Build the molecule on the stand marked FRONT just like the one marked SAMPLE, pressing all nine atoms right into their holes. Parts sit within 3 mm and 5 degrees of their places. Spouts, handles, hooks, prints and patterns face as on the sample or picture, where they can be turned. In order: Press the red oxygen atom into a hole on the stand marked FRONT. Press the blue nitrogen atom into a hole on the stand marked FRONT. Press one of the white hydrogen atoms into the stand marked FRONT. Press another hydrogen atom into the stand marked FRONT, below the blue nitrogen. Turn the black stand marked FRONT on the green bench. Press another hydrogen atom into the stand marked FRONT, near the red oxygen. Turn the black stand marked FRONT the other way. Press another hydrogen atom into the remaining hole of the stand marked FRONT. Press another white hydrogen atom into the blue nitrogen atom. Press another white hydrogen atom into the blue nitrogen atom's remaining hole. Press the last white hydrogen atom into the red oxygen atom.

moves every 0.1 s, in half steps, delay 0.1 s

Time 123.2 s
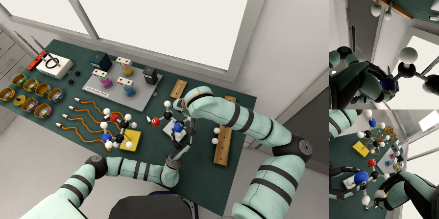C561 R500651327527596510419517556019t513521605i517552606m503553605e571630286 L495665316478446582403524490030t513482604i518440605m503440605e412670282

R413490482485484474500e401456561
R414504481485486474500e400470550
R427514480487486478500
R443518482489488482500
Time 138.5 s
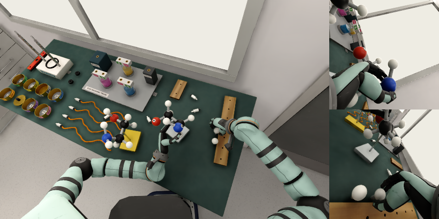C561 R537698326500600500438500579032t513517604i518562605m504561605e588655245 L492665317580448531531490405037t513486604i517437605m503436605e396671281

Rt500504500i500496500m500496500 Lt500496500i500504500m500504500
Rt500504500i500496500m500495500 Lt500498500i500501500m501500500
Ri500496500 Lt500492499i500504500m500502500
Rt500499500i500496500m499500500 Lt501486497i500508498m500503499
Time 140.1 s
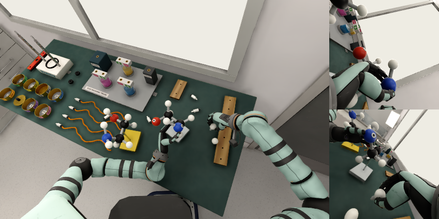C561 R530681325476597499437485576020t513522604i518555605m503555605e590652244 L492665317580448531531490405030t513482604i518440605m503439605e396671281

R473446490502492534500m500494498
R473446490502492534500
R474446488504492535500
R476450489504490535500
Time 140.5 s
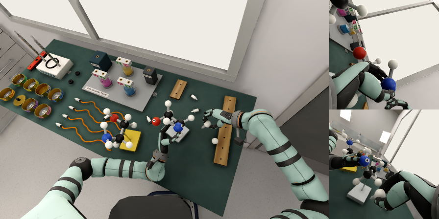C561 R524669323452588498439468572019t513523604i518554605m503554605e589654243 L492665317580448531531490405030t513482604i518440605m503439605e396671281

R476452489505490534500
R477452488505490534500
R478454489505490534500
R476460489504490531500
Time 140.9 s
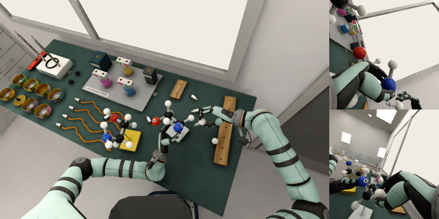C561 R518658321431572497445450567019t513523604i518555605m503554605e586660243 L492665317580448531531490405030t513482604i518440605m503439605e396671281

R471472488504490528500
R472486491504494518500
R475498494503498510500
R484504495
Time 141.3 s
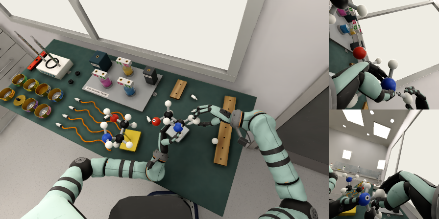C561 R513652319418558494452438562019t513523604i518555605m503554605e581667244 L492665317580448531531490405030t513482604i518440605m503439605e396671281

R490504497
hold
hold
hold
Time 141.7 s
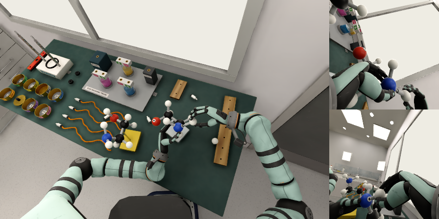C561 R510653319417556494453437561019t513523604i518555605m503554605e579669244 L492665317580448531531490405030t513482604i518440605m503439605e396671281

R498498496499498504500
R496500495498498506500
R495500496
R492500497
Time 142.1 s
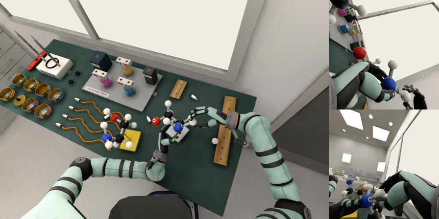C561 R510653318416554493454436562019t513523604i518555605m503554605e579670244 L492665317580448531531490405030t513482604i518440605m503439605e396671281

R490502497
R490502497
R492500497
hold
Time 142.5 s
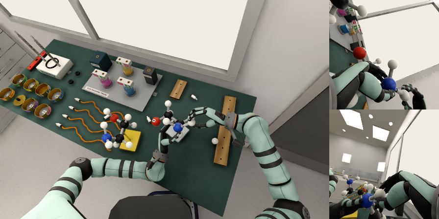C561 R509654318416554493454436561019t513523604i518555605m503554605e578671244 L492665317580448531531490405030t513482604i518440605m503439605e396671281

hold
R490504497t502519494i500487496m501493498 L501496498t503480495i499514497m501508498
R484506495500500497500t504531487i499480491m501489495 L504494498t505468488i499522493m501512496
R482508494497498498500t505536482i499476489m501487494 L507492498t506462483i499526490m501515495
R484510495497498498500 L510490497501500498500t506461482i499527489
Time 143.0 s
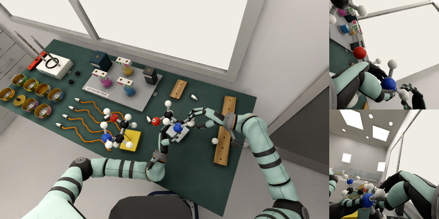C561 R508655318416554493454436562019t513523604i518554605m504554605e578671244 L492665317580448531531490405029t513482604i518440605m504439605e396671281

R484512495497498498500t505537481 L512490497i498528489m500516494
R481512496i500476489m500487495 L514488498t504463483i497526490m500515495
R482512494498498499500t504536482i500477490 Lt503465484i495525491m500514495
Rt504534484i500478491m501488496 Lt503469488i495521493m500513497
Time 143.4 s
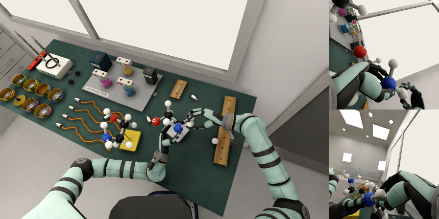C561 R507655318417554491453438562018t513523604i517554605m503553604e578671244 L493665316579448531531491406028t513480604i521440605m504439605e397672281

Rt503533485i500479491m502489496 L511486498t503472490i497520494m500512497
Rt503531486i501480492m502490496 L513488500t503475491i499519494m500511497
R487508498498500499500t503530487i503481493 L510488500t503477493i498517495m500511497
R490500500496502499500t503529487i503482493 L503492500496502499500t503478493m500510497
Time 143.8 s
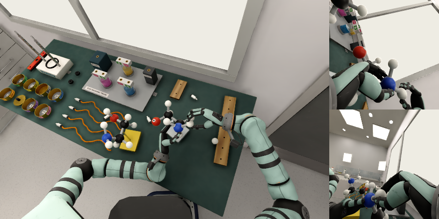C561 R507655318417554491453438562018t513523604i514554604m503554604e578671244 L493665316579448532532491406029t512480604i519439605m504438605e397672281

R496494502496502499500t502529488m500490497 L496494499490502500500t503477493i498518495m500511497
R497492500497502500500 L496494499t503474491i499519495
Lt504471489i499521493m500512496
Lt505469488
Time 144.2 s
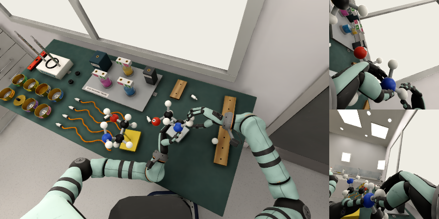C561 R507655319416554491454439565018t514523604i516554605m502553605e579670245 L492665317580450533531487406029t511481604i518440605m503439605e396672281

Rt502527489i501483493
Lt504470489i499520494
R500496497499500502500t502526490i500484494m502491496 L500496497499500502500
R501498498498500503500t502525490 L498496499498500503500t504472490i499519494m501511497
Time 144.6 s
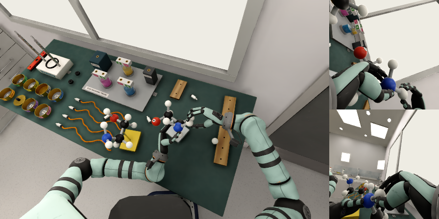C561 R507655319416554491454440565017t514523604i519553605m503553605e579670245 L492665317580450533531486406028t511481604i519440605m503439605e396671281

Lt504473491i498518495
L498496499t504474491i498517495m501510497
Lt504475492i499516495m500509497
Lt504476492
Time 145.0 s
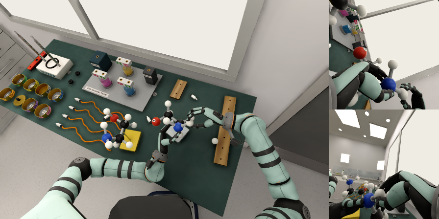C561 R507655319416553490455440566018t514523604i517554605m504553605e578670244 L492664317580451534531486406029t511481604i518440605m503439605e395671281

Rt501520494i500488496m500493497 Lt503482495i499512497m500507498
Rt500507498i500496499m500498499 Lt501494499i499504499m501502499
Rt500499500i500501500m500501500 Lt500501500i499499500m501499500
Rt500499500 Lt500501500i500499500m500498500
Rt500499500i500502500m500502500 Lt500501500i500498500m500498500
Rt500498500i500502500m500502500 Lt500501500i500498500m500498500
Rt500495500i500506500m500506500 Lt500506500i500494500m500495500
Rt499489500i500511500m500513500 Lt501512500i500489500m500490500
Rt499489500i500511500m500513500 Lt501510500i500491500m500492500
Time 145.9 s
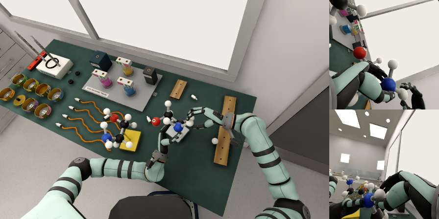C561 R507655319416553490455440566026t514519604i518558605m503557605e578670244 L492664317580451534531486406036t511485604i518436605m503436605e395671281

Rt499493500m500509500 Lt501506500i500495500
Rm500503500 Lt501501500
hold
hold
hold
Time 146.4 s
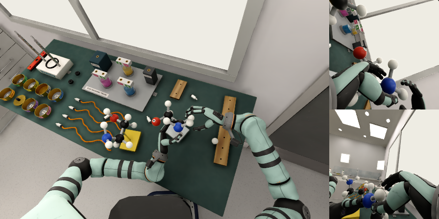C561 R507655319416553490455440566047t513509604i518569605m503569605e578670245 L492664317580451534531486406053t513494604i518428605m503428605e395671281

hold
R504494498 L494500495
R511488498 L484504491
R527480500501500498500 L471514486498500499500
R543478500502500491500 L460520483
R546494495503500480500 L465516486498498493500
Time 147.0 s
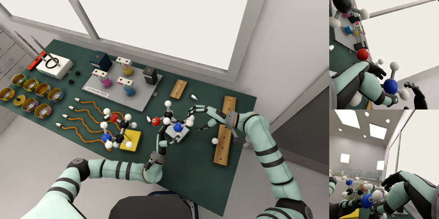C561 R511653319416553490455440565047t513509604i518569605m503569605e580669244 L489666315580451534531485406053t513494604i518428605m503428605e392672280

R544516491504500468500 L476510492497496488500
R538530489503500462500 L485504494495496486500
R528538489503500462500 L490500497494496485500
R520542490503500462500 L491500498494496485500
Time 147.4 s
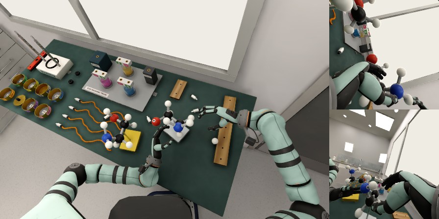C561 R522658318431572492441451564047t513509604i518569605m503569605e588659241 L483669314575446538532479407053t513494604i518428605m503428605e389676275

R516544489504500461500 L491500498495496486500
R513546490506500462500 L491500498495498486500
R511546488505500464500 L491500498495498486500
R511546488503498462500e507486498 L491500498494496488500
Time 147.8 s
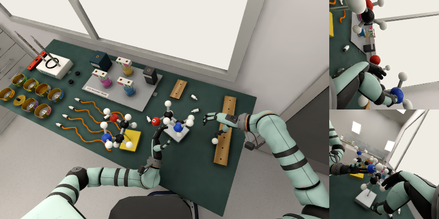C561 R527669316454589495430467563047t513509604i518569605m503569605e591653239 L482670314568440542531472409053t513494604i518428605m503428605e390679272

R513548490504498461500 L492500497494496488500
R512548491506498462500 L491500498494496485500
R512548491505498464500 L491500498494496485500
R509548492505498466500 L491500496494496488500
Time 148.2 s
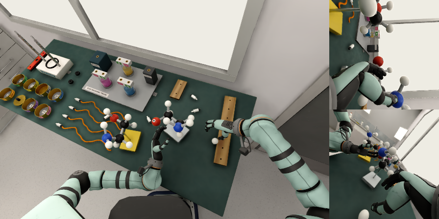C561 R531681314481598498422487561047t513509604i518569605m503569605e592651239 L480670314561436547531465412053t513494604i518428605m503428605e392682268

R508546493504498471500 L490500497497498490500
R505536494502500481500 L491500498498498493500
R501526496502500491500 L494500498
R497516498 L495498496
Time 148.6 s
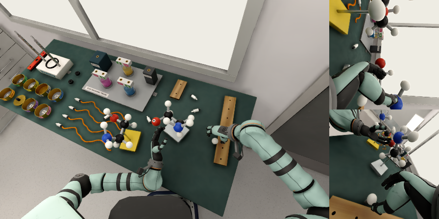C561 R533690313498600500420499560047t513509604i518569605m503569605e591652239 L478671314556434549530461413053t513494604i518428605m503428605e392683267

R497508498 L497496498501500498500
hold
L497498498
L497498498
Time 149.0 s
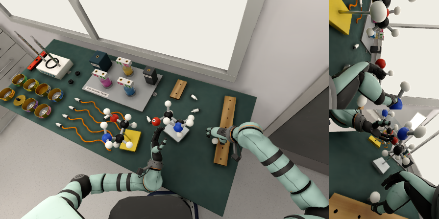C561 R533693313500600500420500560047t513509604i518569605m503569605e591653239 L478671314555433550530460413053t513494604i518428605m503428605e392683266

hold
Le500492513
Le503474540
Le509456562
Le515446566
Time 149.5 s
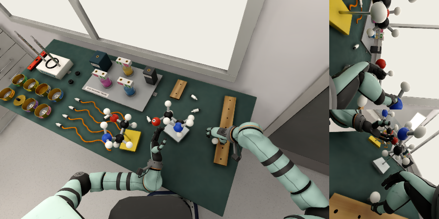C561 R533693313500600500420500560047t513509604i518569605m503569605e591653239 L478671314555433550530460413053t513494604i518428605m503428605e393678274

Le521442561
Le528442556
Le526452545
hold
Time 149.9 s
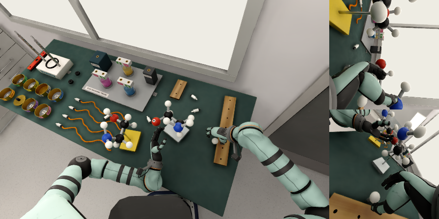C561 R533693313500600500420500560047t513509604i518569605m503569605e591653239 L478671314555433549530460413053t513494604i518428605m503428605e396668284

hold
hold
hold
R498510499t500505500i500496500m500496500 L498500499498500496500
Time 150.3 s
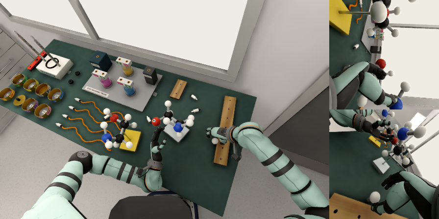C561 R533693313500600500420500560047t513509604i518569605m503569605e591653239 L478671314555433550530460413053t513494604i518428605m503428605e398665286

R498524499500500497500t500506500i500495500m500495500 L499504502494498491500
R500522497i500495500m500495500 L498510503492494481500
R498516496t500505500i500495500m500495500 L498514503490492473500
R497508498t500504500i500495500m500495500 L500514503488492469500
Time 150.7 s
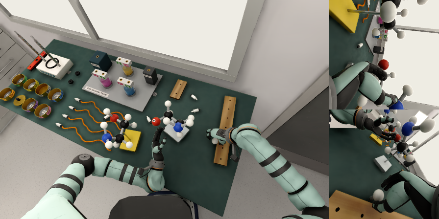C561 R533697313501600500420501560037t513515604i518564605m503564605e590655239 L478673315547430554528453416053t513494604i518428605m503428605e399668284

Rt500504500i500495500m500495500 L500514503487492468500
Rt500504500i500496500m500495500 L498514503487492468500e521524476
Rt500504500i500496500m500495500 L496512505487492468500
Rt500504500i500496500m500495500 L497510508486492469500
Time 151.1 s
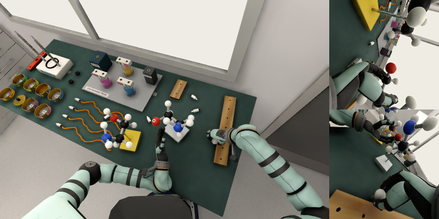C561 R533698313501600500420501560026t513519605i518558605m503558605e589656239 L477677317523427564518438424053t513494604i518428605m503428605e405676276

Rt500504500i500496500m500495500 L495508506486492469500
Rt499500500m500495500 L494506508487492468500
Rt500504499m500499499 L493506510485492466500
Rt500510498i500495499m500498499 L491506508484492468500
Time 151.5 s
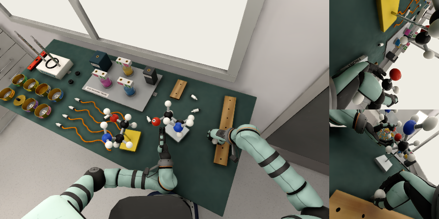C561 R533698313501600500420501560022t513520605i518555605m503554606e589656239 L476679319504431572508428431053t513494604i518428605m503428605e407680272

Rt501517495i499492497m500497498 L490506507486492469500
Rt501517495i499491497m500495498 L490504510486492469500
Rt501517495i499489497m500493498 L490504510486494472500
L492498511491496478500
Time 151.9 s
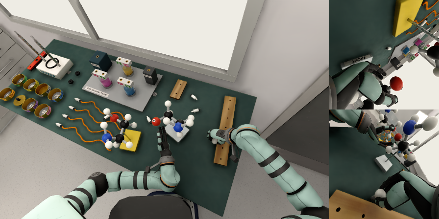C561 R533698313501600500420501560019t513523604i517555605m503555605e589656239 L473681322484441579494421439053t513494604i518428605m503428605e410683268

Rt501515496 L490494513494496485500
L493492510496498492500
L496492505
hold
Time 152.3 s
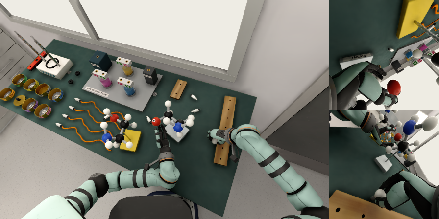C561 R533698313501600500420501560019t513523604i517554605m503554605e589656239 L472681324477446581487419443053t513494604i518428605m503428605e410683267

hold
hold
R500490497 L494490511t500494500i500505500m500505500
R498480499e500498503 L490482520
R492462504500496500500 L490482520i500505500m500505500
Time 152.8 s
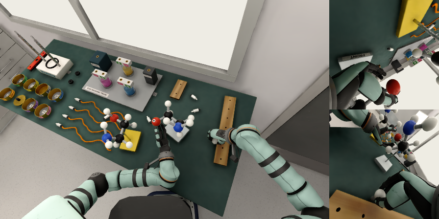C561 R533698313501600500420501560019t513523604i517554605m503554605e590656239 L471680326477446581487419443052t513493604i518429605m503428605e410683268

R483446510498492499500 L494488515501500498500t500496500i500505500m500505500
R470430520496490499500 L495492506t500496500i500505500m500505500
R460420530493486500500 Lt500496500i500505500m500505500
R455416534493484500500 Lt500496500i500505500m500505500
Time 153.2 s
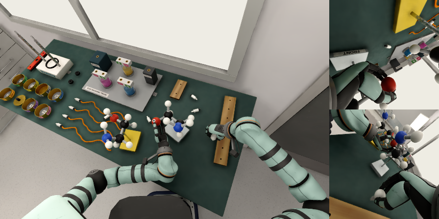C561 R530687316501600498417502556019t513523604i517554605m503554605e590651246 L470677329476446581487419442039t513487604i518435605m503435605e409681270

R452418534493484500500 Lt500496500i500505500m500505500
R448418533493484500500 Lt500501500i500501500m500501500
R444420531494482498500e459470584 Lt500494499i500504499m500501499
R438426529495482496500 Lt501488497i500507498m500503498
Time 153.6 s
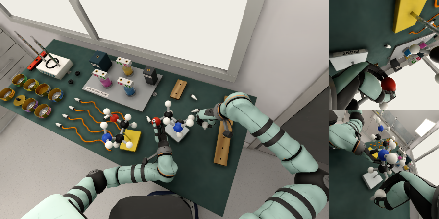C561 R518668325503600492410506544019t513523604i517554605m503554605e583640269 L470678329476446581487419442034t513485605i518438606m503438606e409681270

R432430527496482495500 Lt501483496i499510497m500505498
R423436522499480494500 Li499510498
R414446518502480491500 Lt501484497i499511498m500506499
R408462509505482486500
